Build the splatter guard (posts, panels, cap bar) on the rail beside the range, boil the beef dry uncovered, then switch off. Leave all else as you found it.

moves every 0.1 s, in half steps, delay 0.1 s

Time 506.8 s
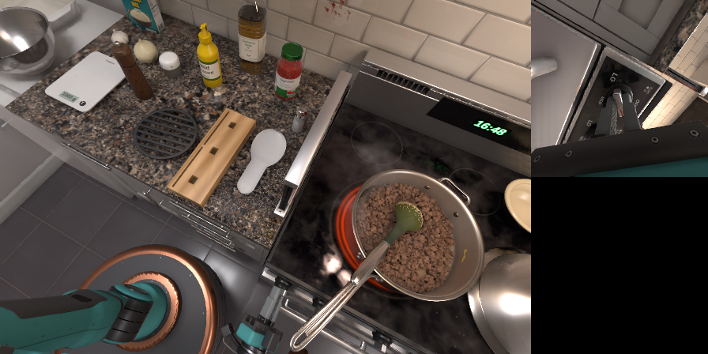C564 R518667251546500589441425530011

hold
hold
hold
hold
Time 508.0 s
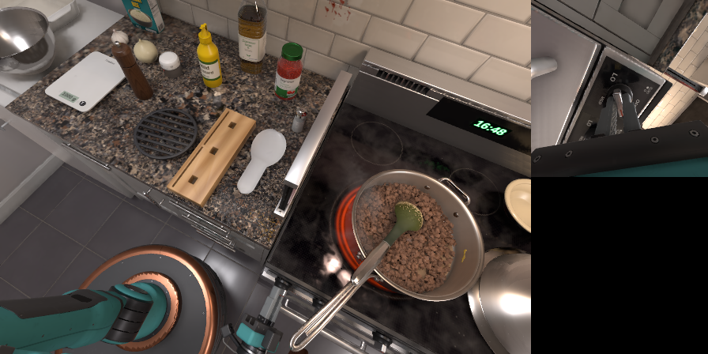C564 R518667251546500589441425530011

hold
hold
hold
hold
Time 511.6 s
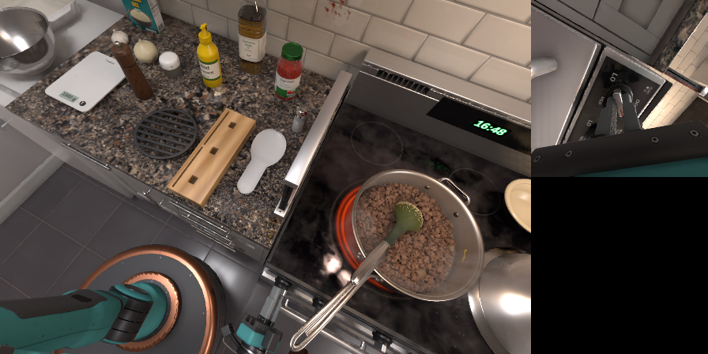C564 R518667251546500589441425530011

hold
hold
hold
hold
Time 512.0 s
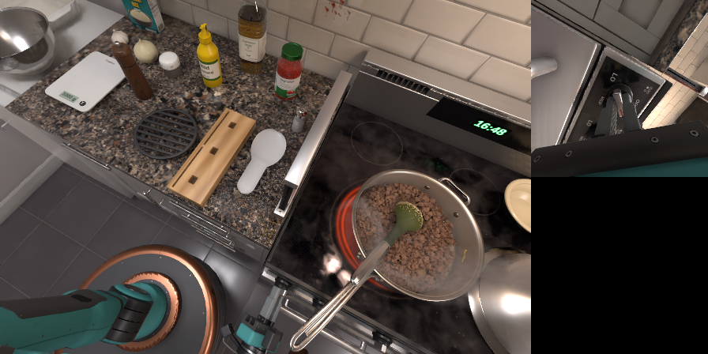C564 R518667251546500589441425530011

hold
hold
hold
hold
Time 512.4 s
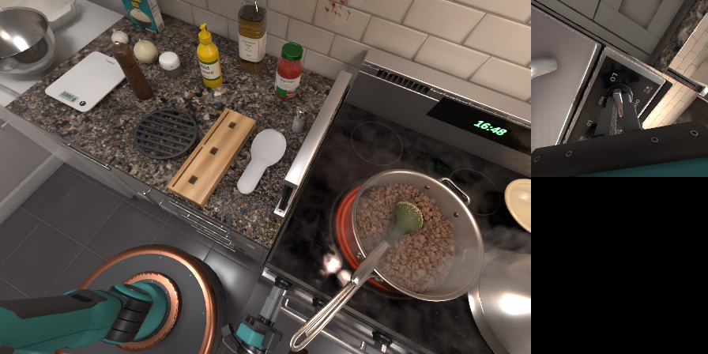C564 R518667251546500589441425530011

hold
hold
hold
hold
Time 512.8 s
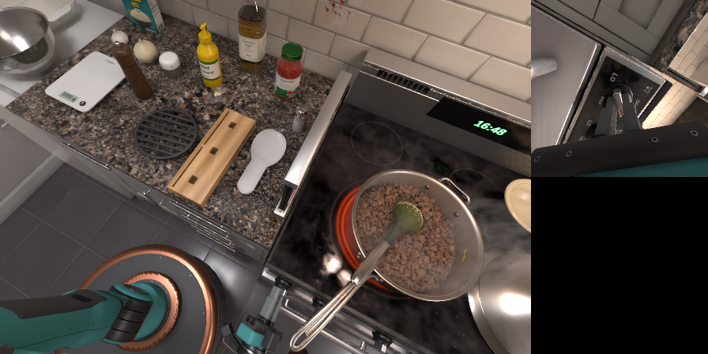C564 R518667251546500589441425530011

hold
hold
hold
hold
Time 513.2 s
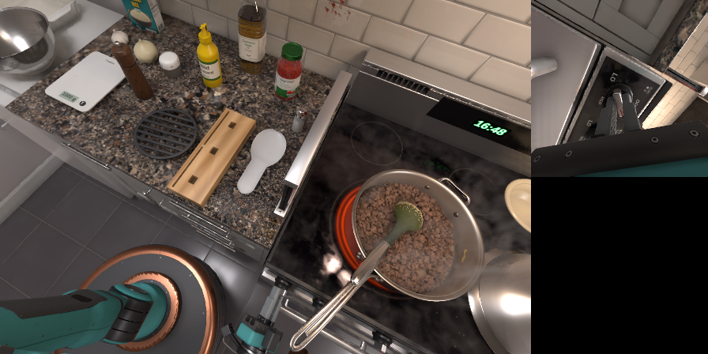C564 R518667251546500589441425530011

hold
hold
hold
hold
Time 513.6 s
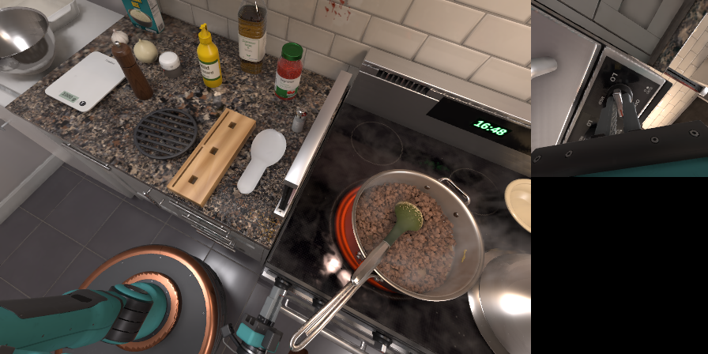C564 R518667251546500589441425530011

hold
hold
hold
hold
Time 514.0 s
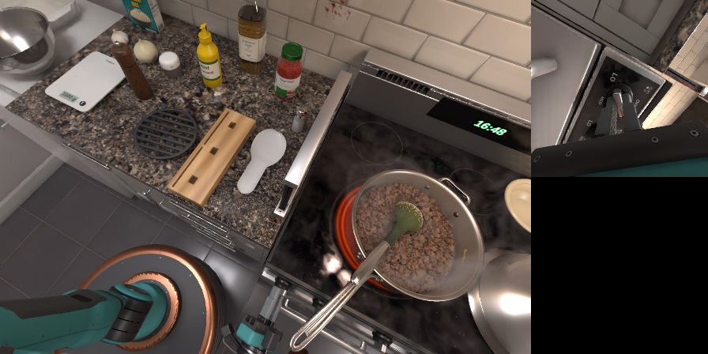C564 R518667251546500589441425530011

hold
hold
hold
hold
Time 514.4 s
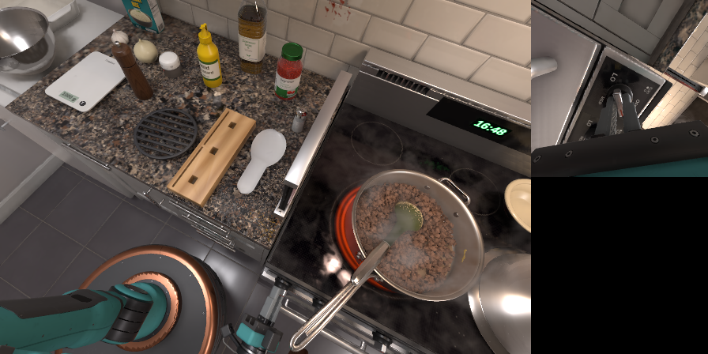C564 R518667251546500589441425530011

hold
hold
hold
hold
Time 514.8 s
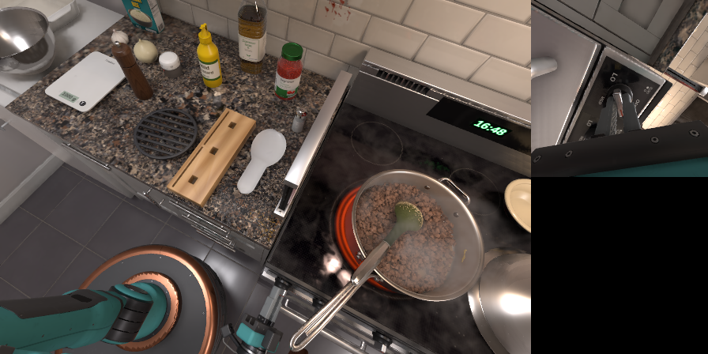C564 R518667251546500589441425530011

hold
hold
hold
hold
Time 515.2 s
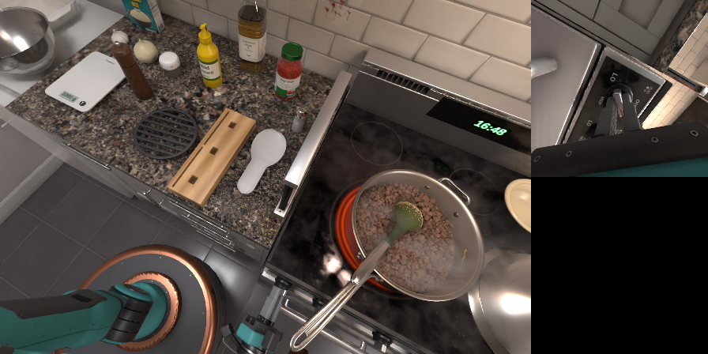C564 R518667251546500589441425530011

hold
hold
hold
hold
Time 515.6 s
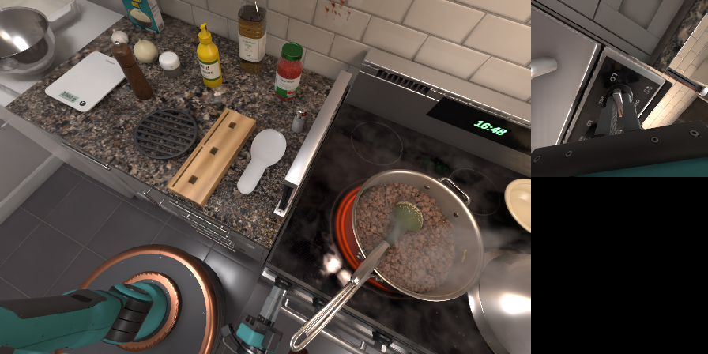C564 R518667251546500589441425530011

hold
hold
hold
hold
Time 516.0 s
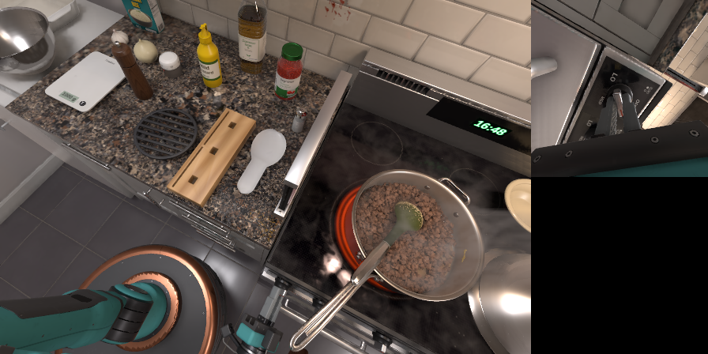C564 R518667251546500589441425530011

hold
hold
hold
hold
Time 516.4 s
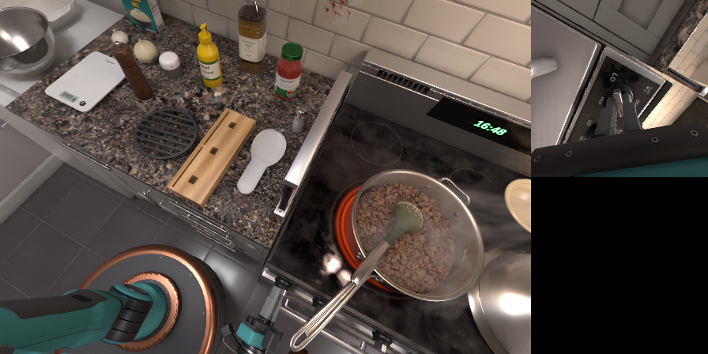C564 R518667251546500589441425530011

hold
hold
hold
hold
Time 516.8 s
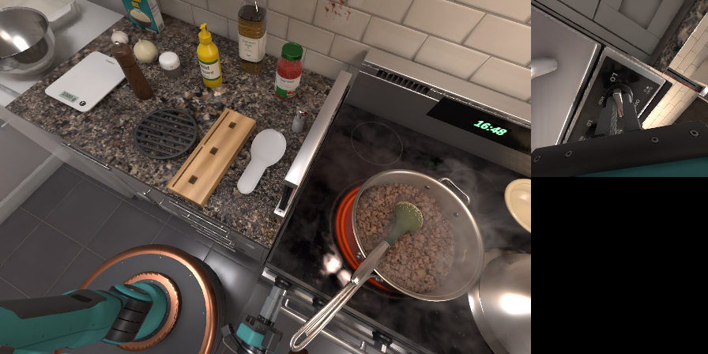C564 R518667251546500589441425530011

hold
hold
hold
hold
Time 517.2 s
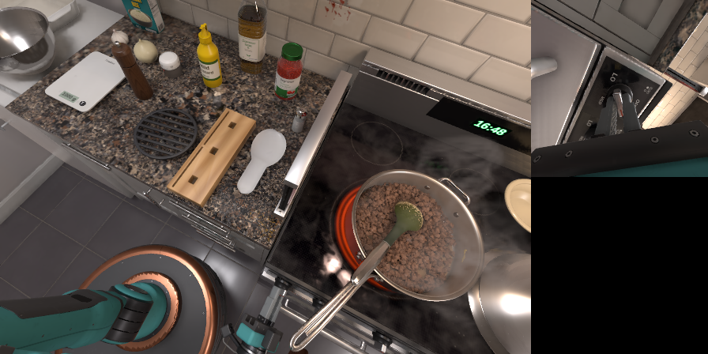C564 R518667251546500589441425530011

hold
hold
hold
hold
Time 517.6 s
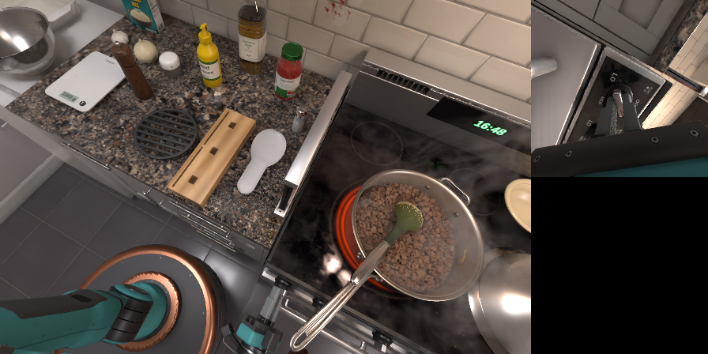C564 R518667251546500589441425530011

hold
hold
hold
hold
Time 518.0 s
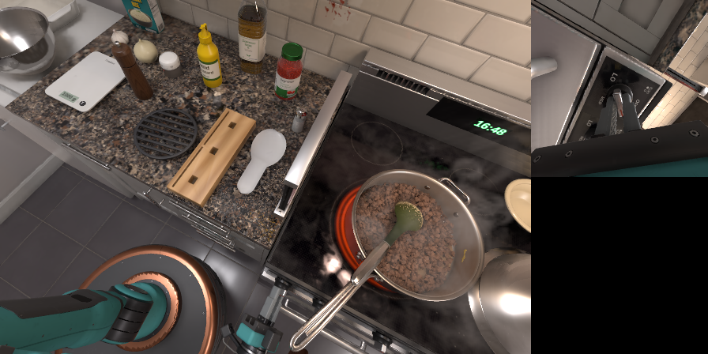C564 R518667251546500589441425530011

hold
hold
hold
hold
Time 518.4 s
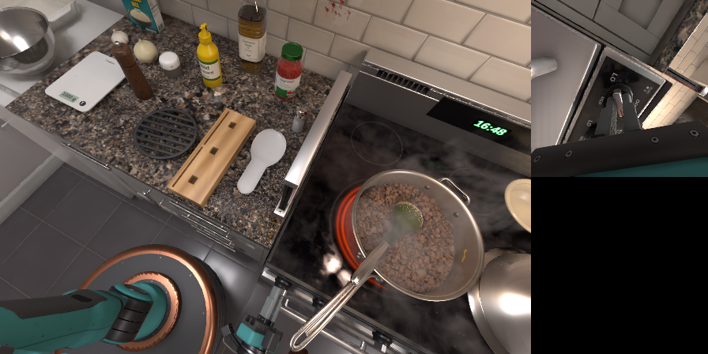C564 R518667251546500589441425530011

hold
hold
hold
hold
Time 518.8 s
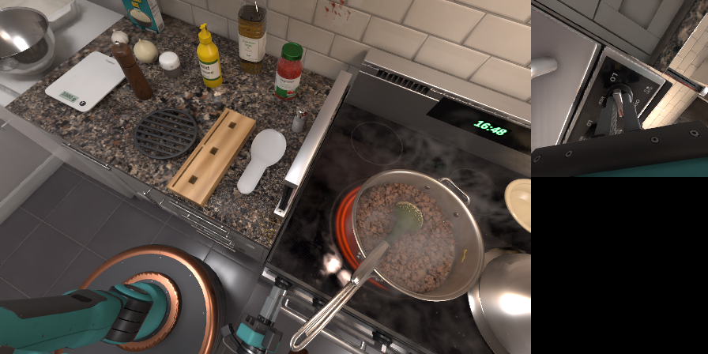C564 R518667251546500589441425530011

hold
hold
hold
hold
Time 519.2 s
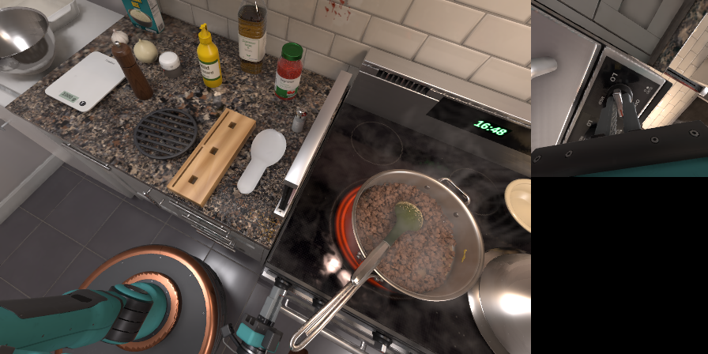C564 R518667251546500589441425530011

hold
hold
hold
hold
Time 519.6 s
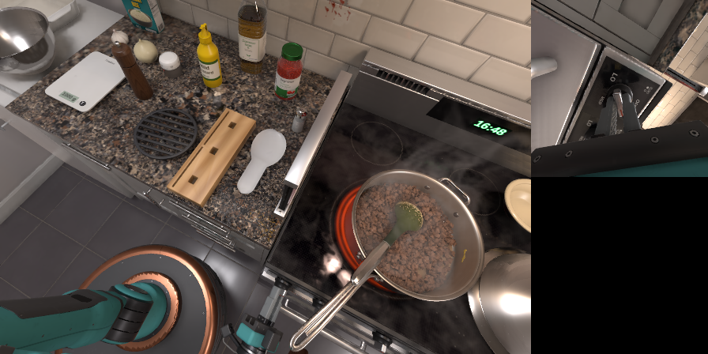C564 R518667251546500589441425530011

hold
hold
hold
hold
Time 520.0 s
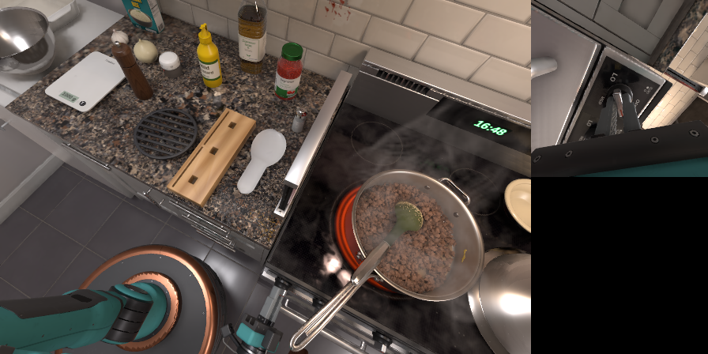C564 R518667251546500589441425530011

hold
hold
hold
hold
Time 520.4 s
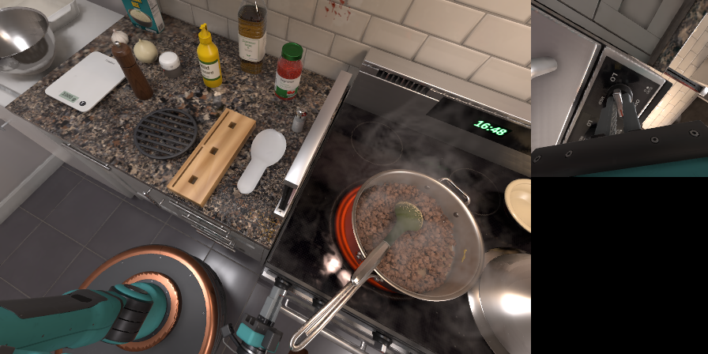C564 R518667251546500589441425530011

hold
hold
hold
hold
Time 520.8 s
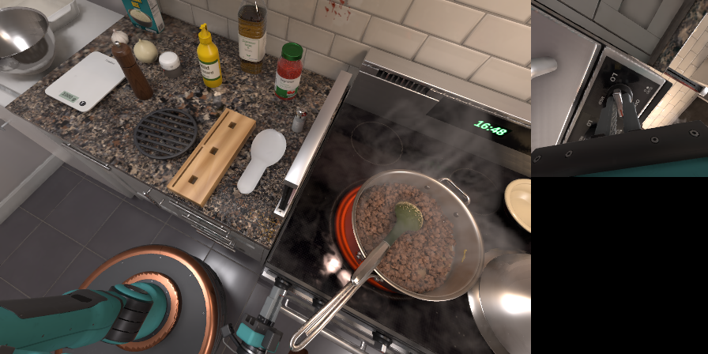C564 R518667251546500589441425530011

hold
hold
hold
hold
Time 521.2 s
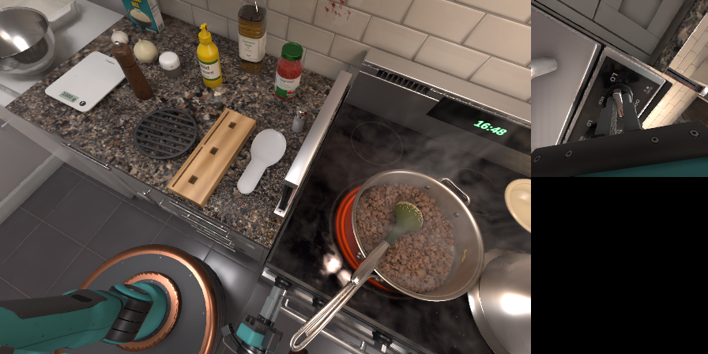C564 R518667251546500589441425530011

hold
hold
hold
hold
